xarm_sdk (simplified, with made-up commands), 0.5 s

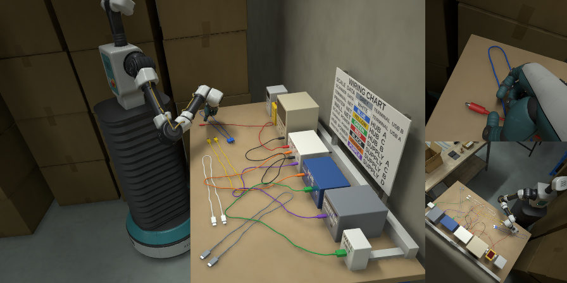R 304 -196 884, -27 22 -94, 63 78 0, 12, tips 18 28 106, 17 67 108, 6 44 74, -10 40 66, -21 39 60. Base. Camera -416 -1487 1658, 43 73 -53, 83 -56 -10
arm.set_servo_cartesian([304.2, -196.4, 884.1, 180.0, -20.7, 140.8])
arm.set_gripper_position(110)
arm.move_thumb(17.5, 27.7, 106.4)
arm.move_index(17.5, 66.5, 108.0)
arm.move_middle(6.1, 43.7, 74.0)
arm.move_ring(-10.1, 40.0, 66.2)
arm.move_little(-21.3, 38.6, 59.9)
base.move(0.0, 0.0, 0.0)

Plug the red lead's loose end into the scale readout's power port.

arm.set_servo_cartesian([287.7, -180.5, 840.2, 179.8, -20.9, 140.5])
arm.set_gripper_position(109)
arm.move_thumb(17.5, 27.8, 106.3)
arm.move_index(17.0, 67.0, 107.9)
arm.move_middle(6.6, 43.4, 74.4)
arm.move_ring(-10.1, 39.8, 65.7)
arm.move_little(-21.0, 38.6, 60.0)
base.move(-0.1, -0.1, 0.0)
